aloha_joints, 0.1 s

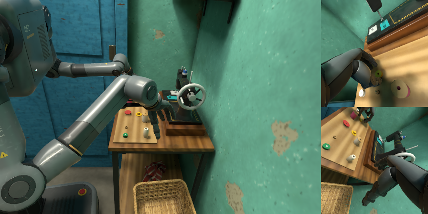R joints 8 29 -25 126 28 -75 -25, 520 -125 135, 30 -16 -94, 49 87 1, 96, tips 17 -13 122, 29 106 123, 6 107 125, -18 107 121. L joints -9 31 -10 116 11 -67 32, 500 332 45, -1 0 -100, -98 -18 1, 38, tips 17 -20 124, 26 -74 125, 6 -74 125, -13 -40 67. Torso joints 659. Base. Camera 332 -662 548, 26 82 -50, 96 -25 10
[-0.155, 0.545, -0.171, 2.024, 0.190, -1.174, 0.550, 0.39, 0.017, -0.020, 0.124, 0.026, -0.074, 0.125, 0.006, -0.074, 0.125, -0.013, -0.040, 0.067, 0.141, 0.504, -0.438, 2.196, 0.496, -1.301, -0.432, 1.00, 0.017, -0.013, 0.122, 0.029, 0.106, 0.123, 0.006, 0.107, 0.125, -0.018, 0.107, 0.121, 0.659, 0.000, 0.000, 0.000]

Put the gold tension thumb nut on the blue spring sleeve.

[-0.159, 0.542, -0.174, 2.013, 0.185, -1.160, 0.549, 0.37, 0.017, -0.022, 0.124, 0.026, -0.072, 0.125, 0.006, -0.074, 0.125, -0.013, -0.040, 0.067, 0.141, 0.503, -0.438, 2.196, 0.496, -1.301, -0.432, 1.00, 0.017, -0.013, 0.122, 0.029, 0.106, 0.124, 0.006, 0.107, 0.125, -0.018, 0.107, 0.121, 0.659, 0.000, 0.000, 0.000]
